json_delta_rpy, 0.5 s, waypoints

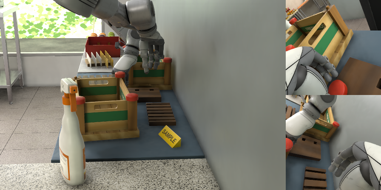R 606 -168 992, 0 0 -100, 64 77 0, 48, tips 13 19 134, 26 83 135, 7 82 135, -11 44 71. L 545 37 844, 0 1 -100, 67 75 0, 49, tips 13 -18 134, 25 -83 136, 6 -83 135, -11 -44 71. Base. Camera 229 -1400 1336, 26 91 -33, 96 -27 1

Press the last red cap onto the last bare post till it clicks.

{"right": {"position": {"x": -0.1, "y": 0.1, "z": -0.1}, "thumb": {"thumb_x": 0.3, "thumb_y": 0.0, "thumb_z": 0.0}, "middle": {"middle_x": 0.0, "middle_y": -0.1, "middle_z": 0.0}, "ring": {"ring_x": 0.2, "ring_y": 0.2, "ring_z": -0.3}}, "left": {"position": {"x": -0.4, "y": 0.5, "z": -4.1}, "rotation": {"roll": 0.0, "pitch": -0.1, "yaw": -0.6}, "grip": 0.17, "thumb": {"thumb_x": 3.1, "thumb_y": -30.2, "thumb_z": -6.3}, "index": {"index_x": -0.6, "index_y": 20.3, "index_z": -2.5}, "middle": {"middle_x": 0.0, "middle_y": 18.0, "middle_z": -3.2}, "ring": {"ring_x": 0.0, "ring_y": 0.0, "ring_z": -2.0}}, "base": {"forward": -0.1, "left": -0.1, "turn_left": 0.0}}
